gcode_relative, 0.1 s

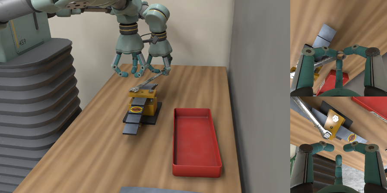R 445 44 1012, 1 0 -100, 1 -100 0, 27, tips 0 -21 133, 18 11 132, -18 11 132. L 515 251 942, 5 8 -100, 44 89 9, 23, tips 0 23 132, 13 -7 129, -19 -9 130. Base. Camera 698 -824 1368, -21 87 -44, 98 21 -4

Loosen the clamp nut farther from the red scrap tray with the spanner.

T1 G91 G1 X0.0 Y0.0 Z0.0 A0.0 B0.0 C0.0 S26.9
T2 G91 G1 X-8.7 Y3.2 Z-0.1 A0.0 B0.0 C3.0 S8.2
